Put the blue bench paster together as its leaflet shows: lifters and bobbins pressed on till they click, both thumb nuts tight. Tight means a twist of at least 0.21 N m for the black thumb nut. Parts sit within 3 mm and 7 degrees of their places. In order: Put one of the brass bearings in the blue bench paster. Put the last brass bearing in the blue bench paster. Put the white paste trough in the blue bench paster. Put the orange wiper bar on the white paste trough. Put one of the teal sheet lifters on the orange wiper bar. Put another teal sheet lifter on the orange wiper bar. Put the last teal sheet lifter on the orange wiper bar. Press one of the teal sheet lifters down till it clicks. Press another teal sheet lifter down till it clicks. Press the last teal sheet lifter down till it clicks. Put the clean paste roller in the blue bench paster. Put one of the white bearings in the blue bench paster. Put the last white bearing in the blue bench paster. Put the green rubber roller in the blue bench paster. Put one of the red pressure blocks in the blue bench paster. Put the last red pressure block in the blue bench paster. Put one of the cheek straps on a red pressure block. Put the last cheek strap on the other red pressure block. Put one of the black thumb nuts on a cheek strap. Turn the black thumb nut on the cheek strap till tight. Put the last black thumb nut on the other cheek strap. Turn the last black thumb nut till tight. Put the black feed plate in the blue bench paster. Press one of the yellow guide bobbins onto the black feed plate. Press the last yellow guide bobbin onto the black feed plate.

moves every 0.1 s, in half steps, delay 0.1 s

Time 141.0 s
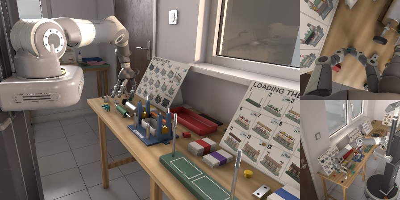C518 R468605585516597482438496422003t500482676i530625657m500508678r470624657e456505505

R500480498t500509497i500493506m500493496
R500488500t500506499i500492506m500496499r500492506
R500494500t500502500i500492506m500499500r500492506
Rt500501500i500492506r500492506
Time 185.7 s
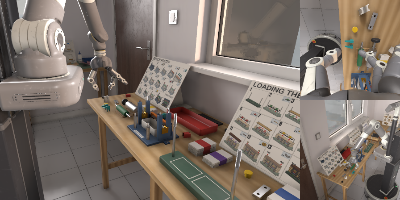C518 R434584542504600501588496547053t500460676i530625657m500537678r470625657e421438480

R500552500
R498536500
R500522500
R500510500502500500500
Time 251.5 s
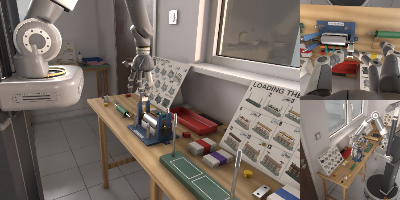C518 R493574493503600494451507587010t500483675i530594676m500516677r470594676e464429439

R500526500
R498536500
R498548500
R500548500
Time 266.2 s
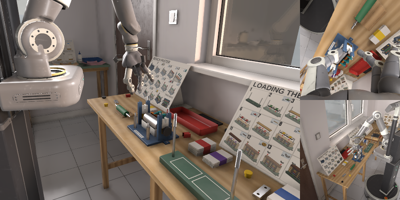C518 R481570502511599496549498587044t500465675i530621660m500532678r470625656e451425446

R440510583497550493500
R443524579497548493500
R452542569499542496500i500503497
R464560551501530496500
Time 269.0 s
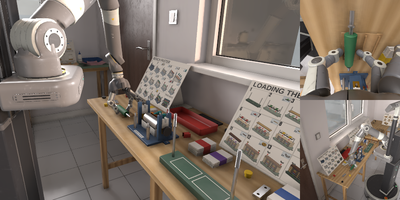C518 R462609528513598487586495550035t500469675i530624657m500527678r470625656e450455488

Rt500501500m500497499r500499501
Rt500508497i500496504m500483494r500495504
R500498500t500517493i500493506m500470487r500493506
R500490500t500522491i500493506m500466484r500493506
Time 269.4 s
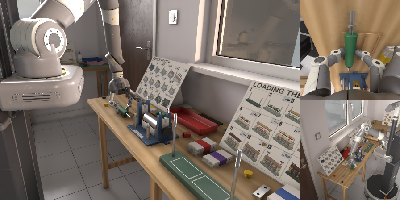C518 R462609528513598487586495550027t500473676i530624657m500523678r470624658e450455488

R500480500t500523491i500492506m500465484r500492506
R500472500t500523491i500492506r500492506
R500468500i500492506r500492506
R500474500i500492505r500492505
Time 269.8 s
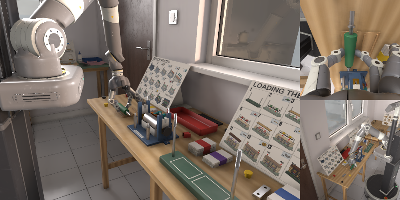C518 R462605528513598488586495550025t500474676i530615665m500522678r470614665e450452486

R500484498i500492505r500492505
R498494498i500492505r500492505
Ri500492505m500466484r500492505
hold
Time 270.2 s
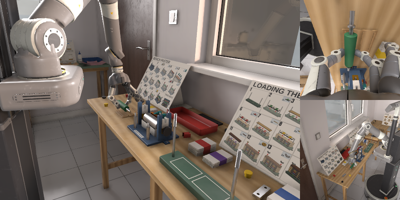C518 R462602528513598488586495550025t500474676i530605671m500522678r470605671e449450484

hold
R500480500
R500458500
R500430500
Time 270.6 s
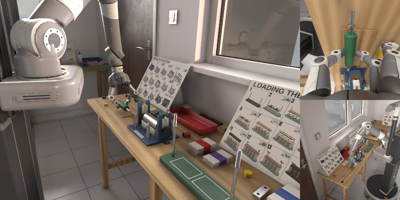C518 R462600528513598487586495550025t500474676i530599675m500522678r470599675e449449483

R502412498
R508402490e498446438
R518404475e497448432
R537422453
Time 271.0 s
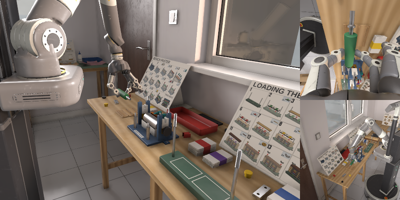C518 R463582527513598488586494550025t500474676i530599675m500522678r470599675e447438472

R551444436
R560468423
R564486418
R564496416
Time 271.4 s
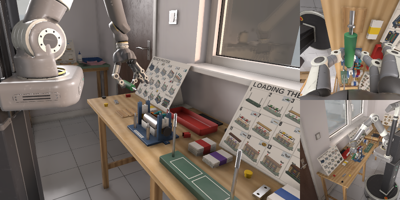C518 R473569514513598488586494550025t500474676i530599675m500522678r470599675e447428457

R566498416
R566498414
R566500414
R564502416
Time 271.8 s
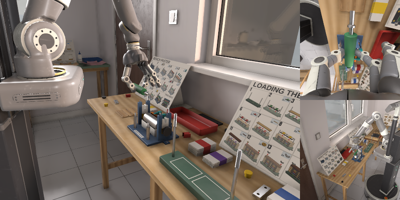C518 R488569495513598488586495550025t500474676i530599675m500522678r470599675e449425447

R561506419
R553524430
R540540450
R520552474
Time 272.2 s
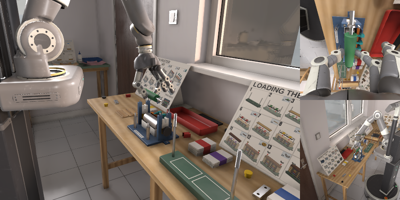C518 R501571477513598488586495550025t500474676i530599675m500522678r470599675e453425441

R504552493500500500500
R498540500
R500526502
R500512500
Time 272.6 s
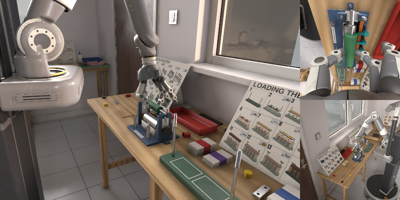C518 R504582474512598488586495550025t500474676i530599675m500522678r470599675e461430445

hold
R498500500
hold
hold
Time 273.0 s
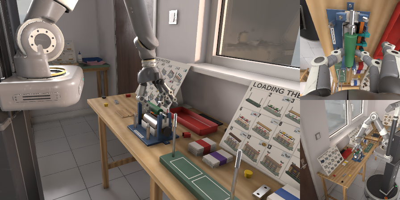C518 R504584474513598488586495550025t500474676i530599675m500522678r470599675e461430447

hold
R500506502
R500512502498502498500
R500514502
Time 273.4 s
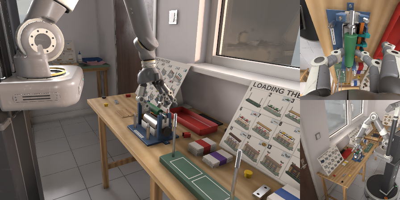C518 R504585474513598488587495550025t500474676i530599675m500522678r470599675e462431447

R500514502498500500500
R500516500
R500516500
R500514500
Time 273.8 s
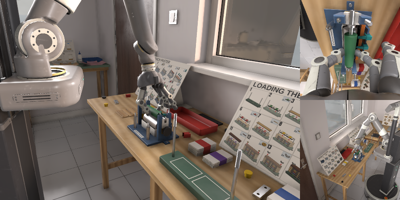C518 R504589474513598486587495549025t500474676i530599675m500522678r470599675e463433451

R498512500
R500506500
R500502500
hold
hold
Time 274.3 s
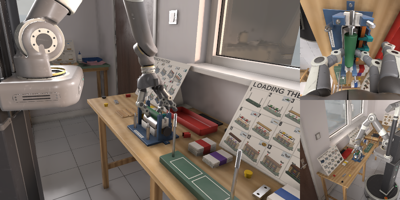C518 R504591474513598486587495550025t500474675i530599675m500522678r470599675e464434452

R500504500t500512496m500482494
Rt500501500m500499500
Rt500498500m500501500
R500500500t500497500m500502500
R500486500t500496500m500503500
R500464498t500493500i500507496m500508500r500507496
R500440498t500493500i500514491m500508500r500514491
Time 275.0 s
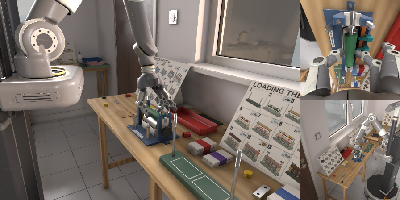C518 R504590475513598486587495550031t500470676i530599675m500525678r470599675e463434451

R506428499502498500500t500503500i500524482m500499500r500525482
R533446501505486505500t500507499i500518487m500489498r500518487
R557472503508474510500t500503500i500513490m500497500r500512490
R571490502510470510500t500503500i500504496m500495499
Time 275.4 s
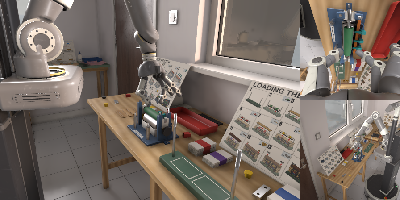C518 R507576475513599489584495554035t500469676i530620661m500527678r470620661e458427442

R571496502512468511500t500511497i500498502m500485495r500497502
R567498501512468511500t500502499i500500499m500496499r500501499
R568500499512468511500t500500501m500504502r500502499
R562500498512470511500i500501499
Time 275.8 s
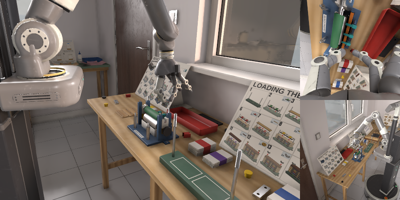C518 R522575475506600499569496572016t500476674i530624658m500516675r470622659e470431432

R556500496511470513500i500505496m500507502
R549500493510468512500i500505496
R541500489510468512500
R534500485510468512500
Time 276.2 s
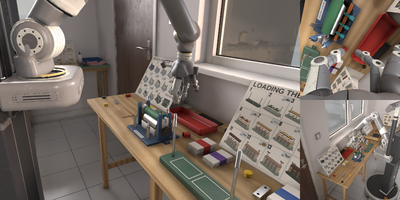C518 R536575474494600508547496588030t500472676i530625657m500525678r470625657e484441421

R529502482507470514500
R521502480505470513500e538540469
R515502479505468513500
R512504476505468515500
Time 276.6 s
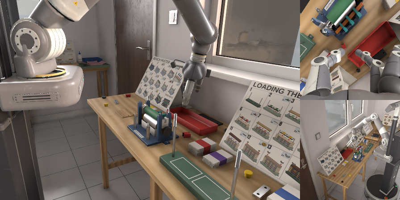C518 R540575471483598510527495596030t500472676i530623658m500526678r470625657e490447415

R509512477505470515500
R509530477503470515500
R507546479503472513500
R505568487502482509500
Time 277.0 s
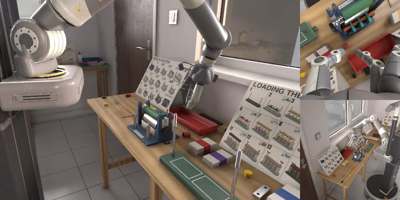C518 R543578465470595508504493600030t500472676i530623658m500526678r470625657e497457412

R502580492499492504500
R500574498
R500560502
R500542500500500498500
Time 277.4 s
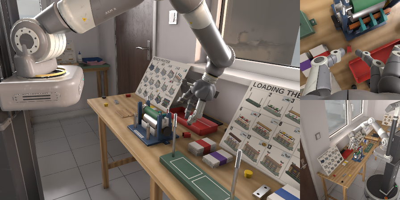C518 R543594464464593505495492600030t500472676i530623658m500526678r470625657e504469414

R498526498
R500512500
hold
R500500500
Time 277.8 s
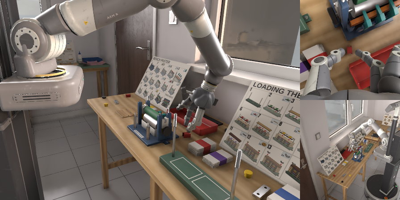C518 R543601463465593505495492600030t500472676i530623658m500526678r470625657e506473414

hold
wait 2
R498514502
R497528503
R497536503
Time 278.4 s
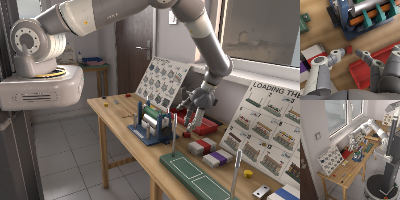C518 R543602464465593506495492600030t500472676i530623658m500526678r470625657e506474414

R500536502
R498530500
R500520500t500505500m500495500
R500510500t500512500m500488500
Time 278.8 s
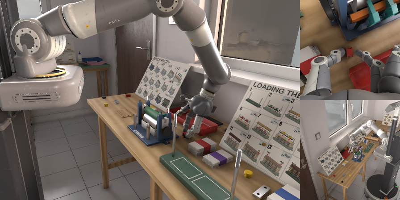C518 R542610464465593505495492600030t500472676i530623658m500526678r470625657e508479415

Rt500505499i500500499m500493498r500499501
Rt500513496i500497502m500483494r500496504
R499508506502498500500t500519492i500494505m500475488r500492507
Rt500520492i500493505m500474488r500491507
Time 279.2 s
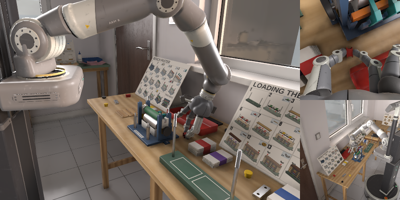C518 R543610464465594505495493600016t500478676i530620661m500517677r470624658e509479416

Ri500494504r500492507
Ri500496503r500492506
Ri500499500r500492505
R498498500r500492505
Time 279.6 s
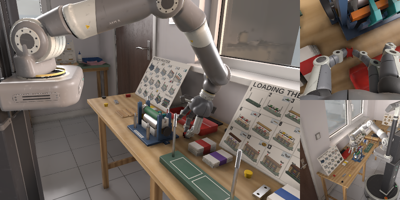C518 R543610464465594505495493600013t500480675i530607671m500516677r470614666e509480416

R498488500i500501499r500493504
R500476500t500516494m500478490r500492504
R500468500t500510497i500504498m500486495r500492504
R500474500t500508498m500490497r500493504
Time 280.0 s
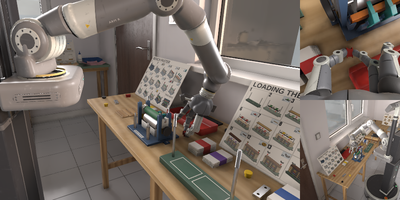C518 R542608464465593505494492600013t500480675i530603673m500516677r470604672e508477415

R500484500r500494503
R500492500
hold
hold
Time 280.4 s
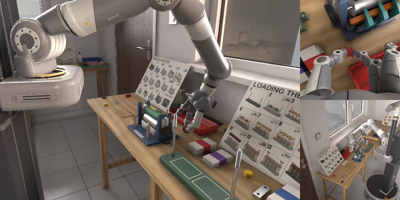C518 R542604464465593505494492600014t500480676i530607671m500517677r470596676e507475415

hold
R500484500
R500464500
R500440500
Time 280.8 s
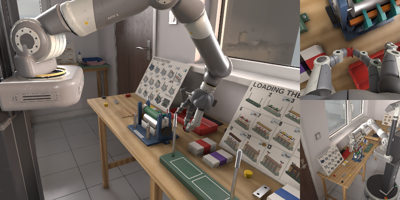C518 R543600464465593505494492600014t500480676i530607671m500517677r470595676e506472415

R500422500
R496410499t500509497m500487495r500499500
R489408495500496502500t500511496m500484494e468446487
R472414490500488502500t500513495m500482492
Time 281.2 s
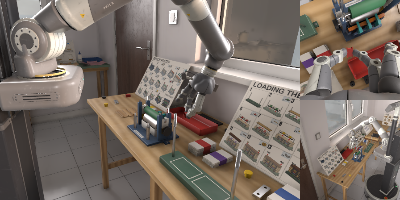C518 R542583464465594505494492600014t500480676i530607671m500517677r470594676e501463414

R451430483498480502500t500515494m500479491
R433456479498472502500t500516493m500476489
R423480477498468502500t500518493m500474488
R422496472496468501500
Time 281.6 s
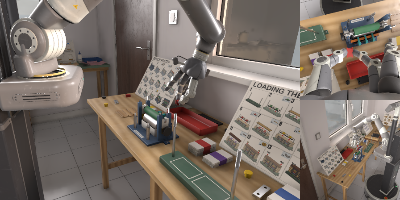C518 R530570460465594498477493597013t500480675i530607671m500517677r470594676e492450411

R428506476496470501500
R448520484498480502500
R473530492500490502500
R491530496500496502500t500515494i500499500m500477490
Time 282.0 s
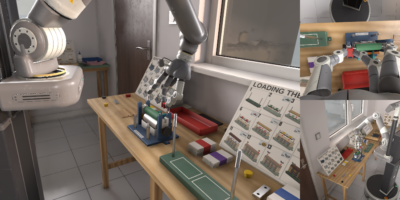C518 R516573455466594490459495591013t500481675i530607671m500517677r470594676e486443410

R498522500t500509496i500499501m500485494r500499501
R500512500t500507497i500498501m500489496
Ri500496502
Ri500498501
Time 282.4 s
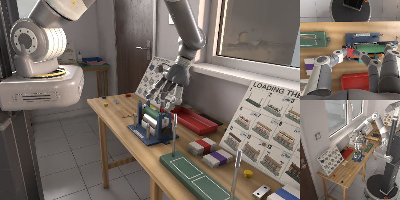C518 R516577455466593490458495591014t500480675i530606672m500517677r470594677e488445411

Ri500498501r500501499
Ri500497501
hold
R500500500
Ri500496502
R500502500
R500506500500498500500i500495502
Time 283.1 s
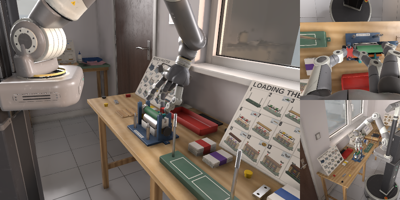C518 R516577455466593490458495591014t500480675i530599675m500517677r470594676e488445411

R500512498502496500500
R500516500
R500516500
R502516500
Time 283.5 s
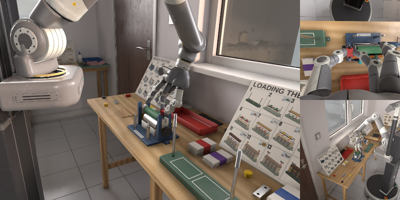C518 R516580455466593490457494590014t500480675i530594676m500517677r470594676e489447411

R500516500
R500514500
R500512500500500498500
hold
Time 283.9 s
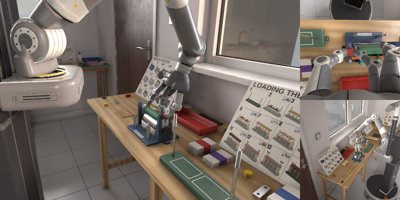C518 R516583455466593490457494590014t500480675i530594676m500517677r470594676e491449411

R500502500
Rt500510497m500486495
Rt500509497m500487496
Rt500507497m500489496
Rt500502499m500496499
Rt500499500m500501500
Rt500498500m500502500
R500498498t500497500m500503500
R500482500t500496500m500504500
R498462502
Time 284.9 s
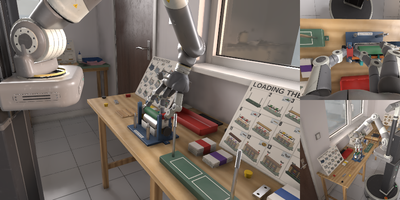C518 R516584455467594490457494590019t500478675i530594676m500520678r470594676e491449411

R497438503i500513494m500503500r500513494
R493426515500500498500t500496500i500520489m500504500r500517491
R477444548502502492500t500496500i500519489m500504500r500520488e465466509
R461472581505504489500i500514490r500516489e474474523
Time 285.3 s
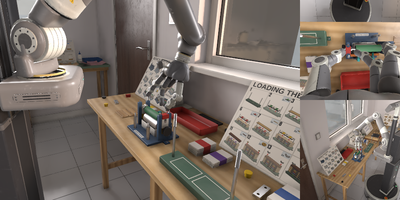C518 R515570457469595491457495590027t500474676i530609669m500524678r470607670e482440411

R456490597505504487500i500512491r500513490e479480538
R455496601505504485500i500509492r500509493
R453498598505504485500
R455498599507504485500i500503497
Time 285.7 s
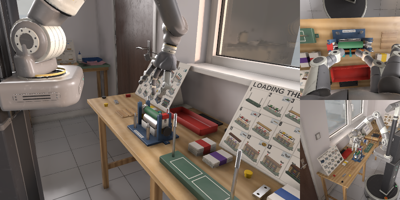C518 R505568479479598495459496591032t500471676i530622659m500527678r470623658e478436421

R453500598507504485500r500501499
R455500599508502483500
R455500599508502483500
R453500598507504485500
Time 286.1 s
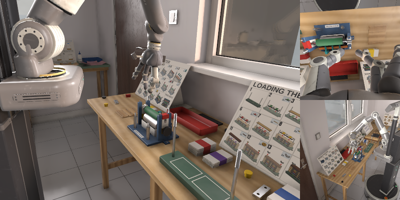C518 R497568498489599499461497592032t500471676i530624657m500527678r470624658e475434430

R454498596507504485500r500502498
R456498597506504483500
R455500599506502483500
R453500598508502483500
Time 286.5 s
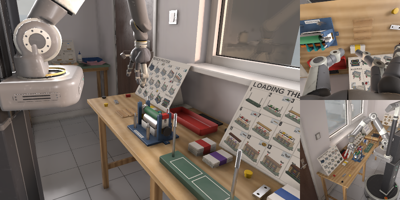C518 R487567520501600503464497593032t500471676i530624657m500527678r470623659e469434445

R455500599508504483500
R455498599508504483500e469518567
R453500598508502483500
R456500597506502483500
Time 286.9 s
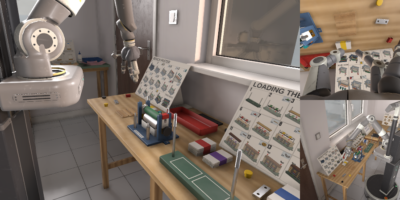C518 R475568546515599508466497594032t500471676i530624657m500527678r470623659e460439464

R456500597506504483500
R455500599508504483500
R457504599508502483500
R462510598505502485500
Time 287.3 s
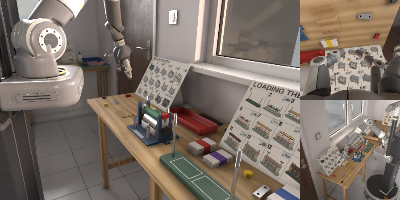C518 R466568565525596511469497595032t500471676i530624657m500527678r470623659e453444477

R468526595505502485500
R475542593505502487500
R487560583504502491500
R500576572504500493500
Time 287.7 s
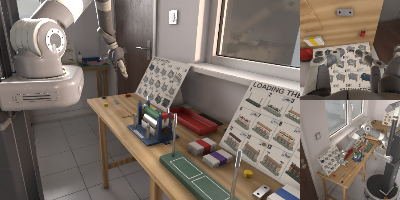C518 R458575589536592513471497596032t500471676i530624657m500527678r470623659e441463497

R512584558
R516584547
R518572537
R514558528
